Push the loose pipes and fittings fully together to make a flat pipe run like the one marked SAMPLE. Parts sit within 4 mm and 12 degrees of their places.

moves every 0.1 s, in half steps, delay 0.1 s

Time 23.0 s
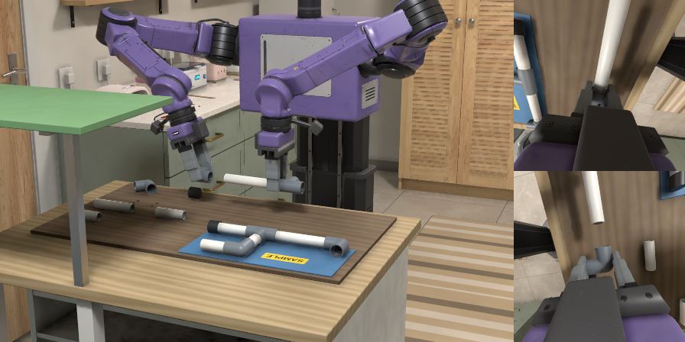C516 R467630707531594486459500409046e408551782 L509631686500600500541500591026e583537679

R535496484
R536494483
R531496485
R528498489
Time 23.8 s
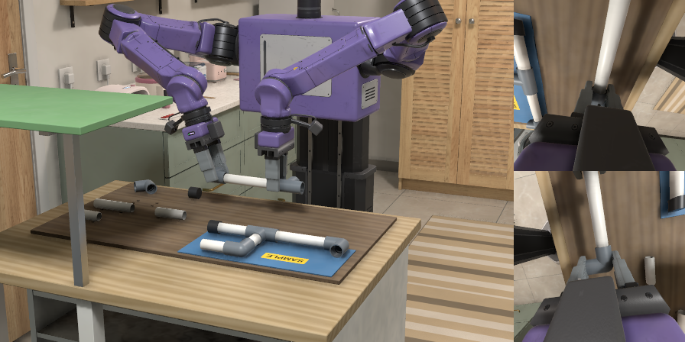C516 R476630703530594487459500409046e413549773 L509631686500600500541500591026e583537679

R521500491e506508485 L491498504501500502500
R523498492497498495500
R525498490 L488498507e501508496
R527496491 L485496509
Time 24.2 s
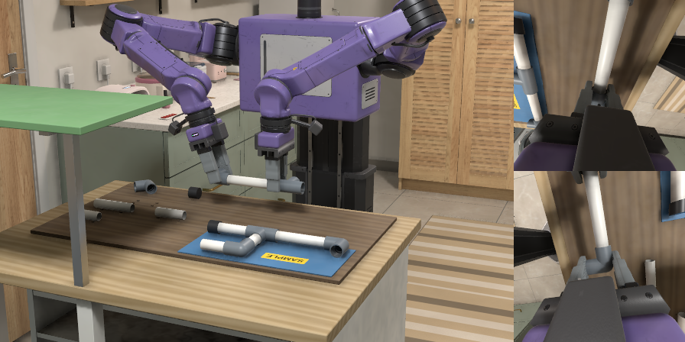C516 R478630702530595487459500409046e413549771 L509632686500600500541500591026e583538679

R525498492 L488498507501500504500
hold
R511498499 L493498504
R506498502499500498500 L497498503501500502500
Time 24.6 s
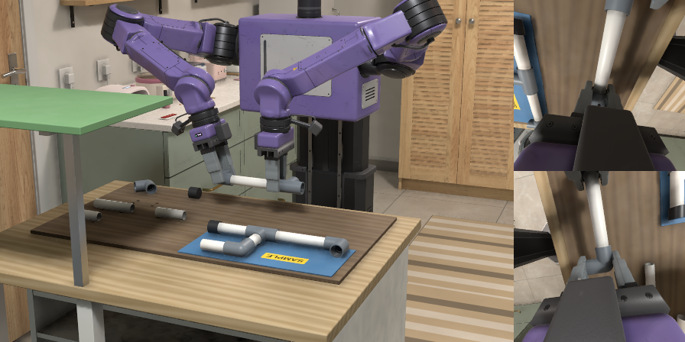C516 R480630701530595487459500409046e414549770 L509632686500600500541500591026e583538679

R504498501
hold
L498498501
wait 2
R502500501501500498522
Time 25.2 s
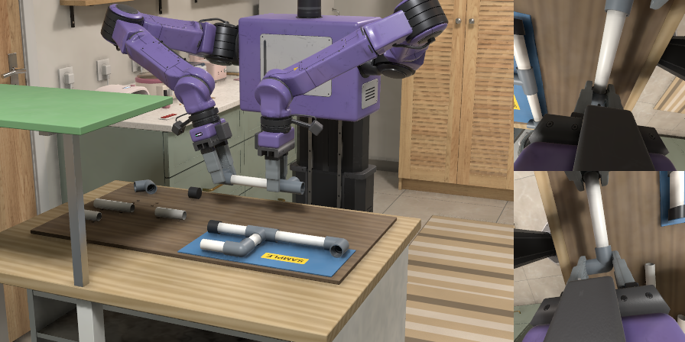C516 R480630701530594486459500409046e414549770 L509631686500600500541500591026e583538679

hold
hold
hold
R499484502
R498454501
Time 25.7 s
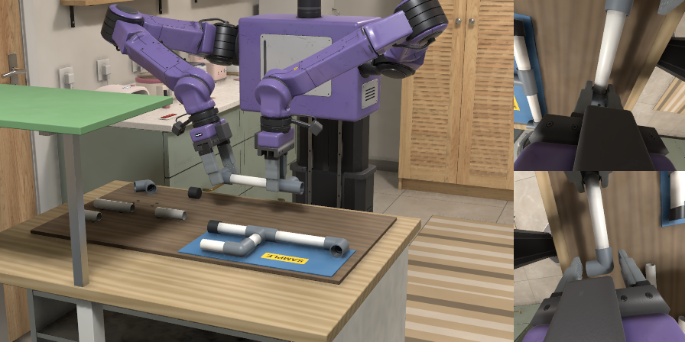C516 R480630701531594487459500409068e414549770 L508631686499600501541500591026e583538679

R477438494497500497500
R445446479494500490500e479506540
R415476463494500484500e470536544 L501500498498488499500
R395508452491500479500e469560539 L502500494498466499500
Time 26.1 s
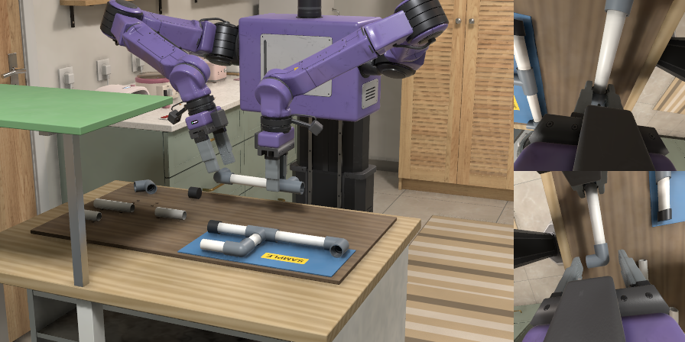C516 R475621700534593485459500409068e411548776 L509631686499600501541500591026e583538679

R386530447490500477474 L504500486500442500500
R384540445490502477500 L507500483501422498500e496480509
R395538450491502479500 L508500479500410500500e493476511
R414532459492502483500 L509500480501402498500e491474512
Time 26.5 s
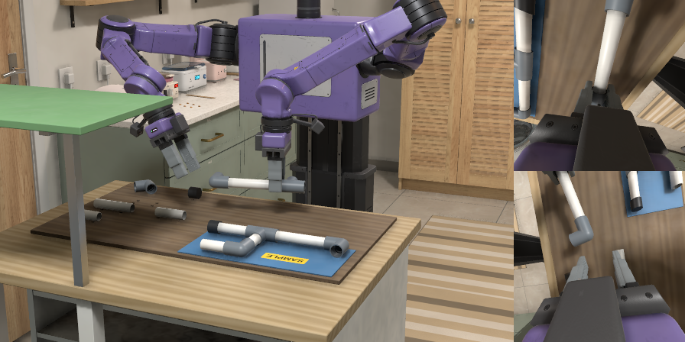C516 R455625690546586480459501409042e408560780 L509631684500600500506500600026e582535680

R439522472493502488500 L510500478500402500500e492472514
R469510486 L509500480500402500500e490472516
R489504495 L508498479500402500500e490472516
L508498479500402500500e487472517
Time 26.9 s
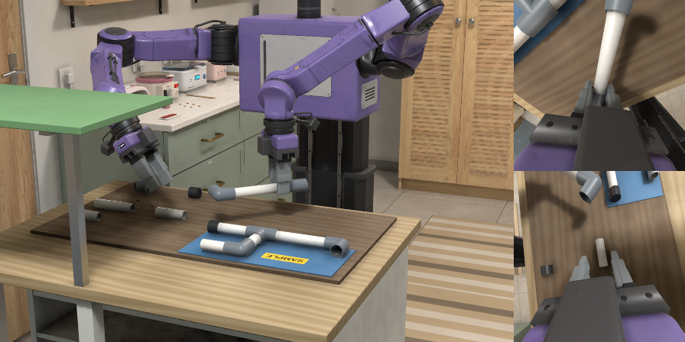C516 R445629685552582477459500409042e408564779 L511632680500600500449500586026e580530683

L509500482500410500500e488474515
L507500483500426500500
L505500489500448500500
hold
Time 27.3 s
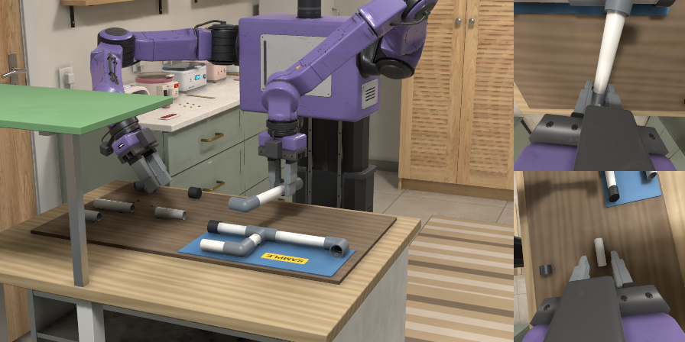C516 R445629685552582476458500409042e408564779 L512632677500600500412500548026e578526685

L502500499500490500500
hold
hold
hold
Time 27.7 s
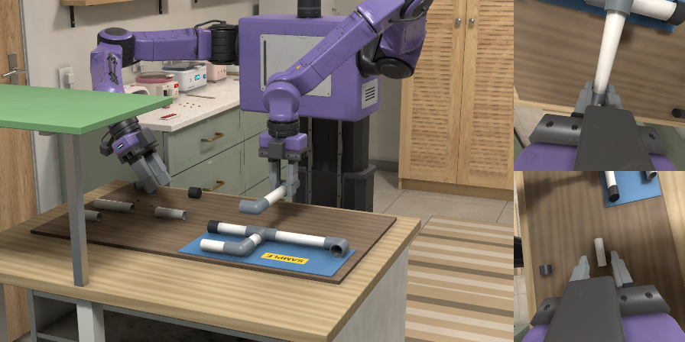C516 R445629685552582476458500409042e408564779 L512632676500600500409500541026e578525686

R507520498
R514540493500498500500
R520560493
R519562491
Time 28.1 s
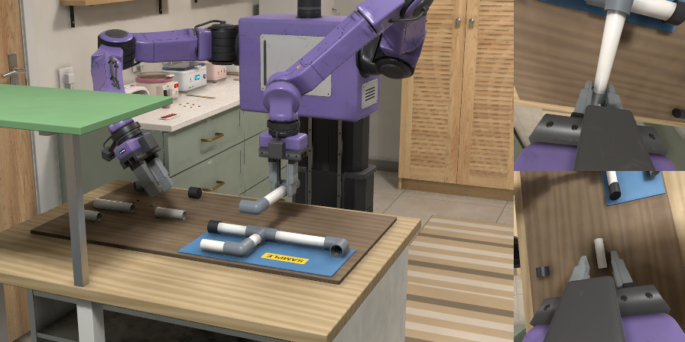C516 R447635684552582477459500409042e408566777 L512632676500600500409500541026e578525686

R512558495
R507546498
R500530500
hold
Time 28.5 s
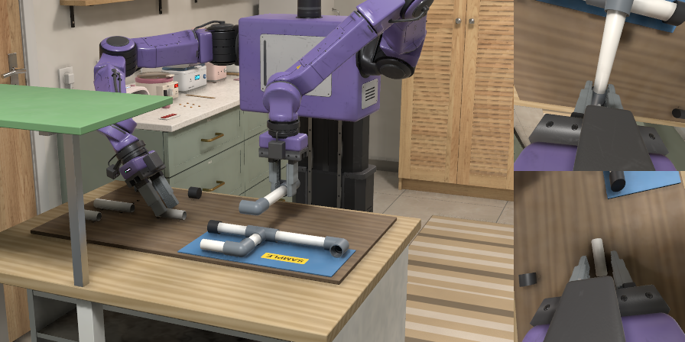C516 R449643684552582477459500409042e410570775 L512632676500600500409500541026e578525686

hold
hold
R500498500500500500460
R500498500500500500460
R500498500500500500466
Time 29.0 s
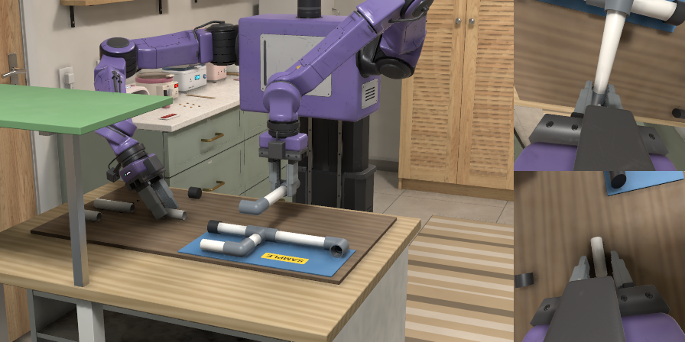C516 R448644684552582477459500409021e410570775 L512632676500600500409500541026e578525686

hold
R502496501
R502476501
R506454502e494480513
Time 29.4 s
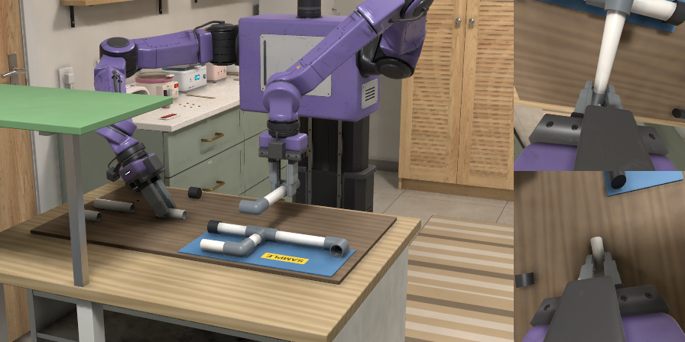C516 R449643684552582477459500409020e410569775 L512632676500600500409500541026e578525686

R525436507e492472514 L500498500
R552436516e494466513
R583452524e496472509
R601470527
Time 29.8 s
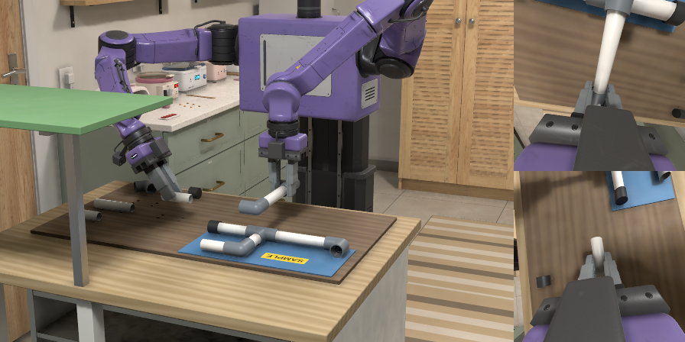C516 R456633686552582477459500409020e408564777 L512632676500600500409500541026e578525686

R610484529
R612490530
R610490531
R606490530
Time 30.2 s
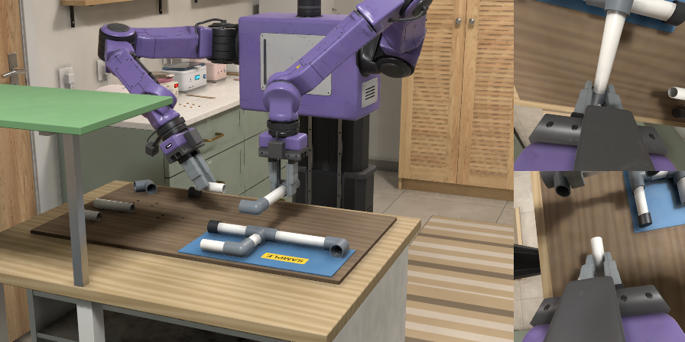C516 R475630691552582477459500409020e410560775 L512632676500600500409500541026e578525686

R588492525
R569492520e514484479
R540496513e507494489
Re503500495
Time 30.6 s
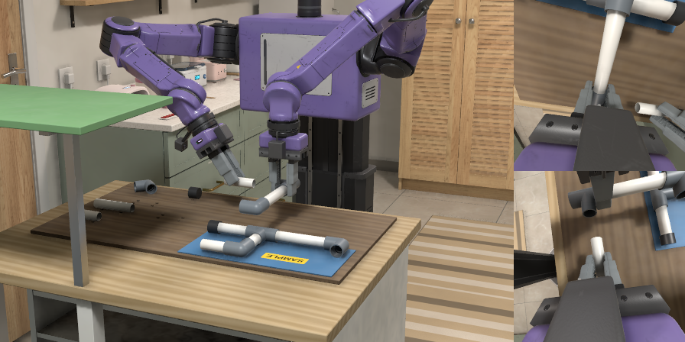C516 R489629695552582477459500409020e412556771 L512632676500600500409500541026e578525686

hold
hold
hold
R514500493 L500500500
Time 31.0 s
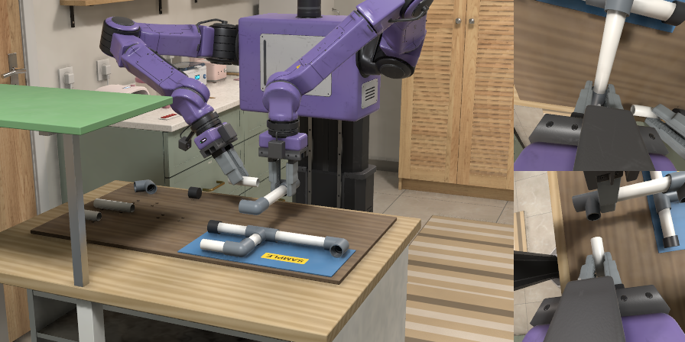C516 R489629695552582477459500409020e412556771 L512631676500600500409500541026e578525686

R526500486500502500500
R536500481
R536500481
R533500484
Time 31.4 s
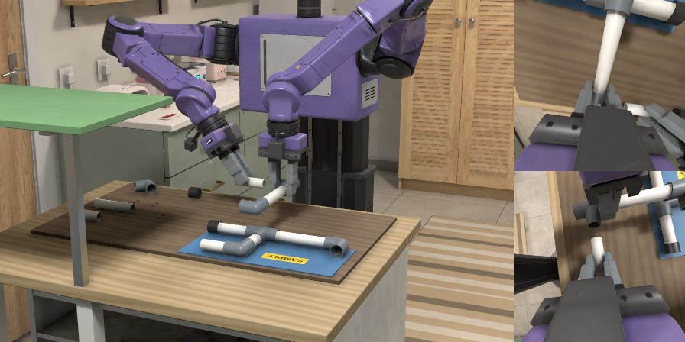C516 R494629692552582477459500409020e415555766 L512632676500600500409500541026e578525686

R528500489
R523500490
R521498491e510504486 L498500501499498502500
R519498491498500499500 L495500503
